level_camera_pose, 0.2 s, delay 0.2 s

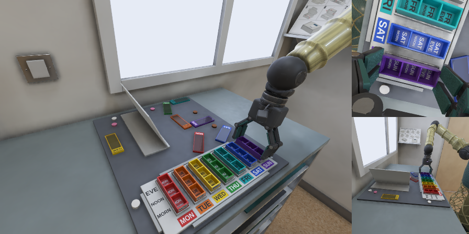R 259 352 409, -14 99 -8, -54 0 84, 95. Base. Camera 398, 2 53 85, 100 -4 0
R565588352486599492446500584095 B500500500

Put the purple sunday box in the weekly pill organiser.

R565589352486599492446500584086
